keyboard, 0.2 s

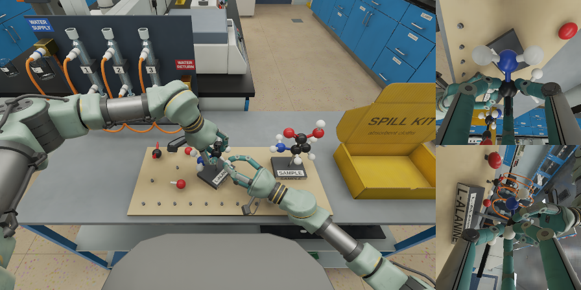R 35 521 381, -81 -4 58, 14 -98 12, 18, tips 0 -16 146, 16 8 146, -14 8 145. L -9 499 412, 35 93 14, -75 19 64, 28, tips 0 21 145, 19 -11 145, -20 -12 145. Base. Head 0 48. Camera 1386, 0 75 66, 100 0 0

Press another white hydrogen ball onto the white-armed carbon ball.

R> a4 r2 w3 x15 middle -1 0 2 L> x15
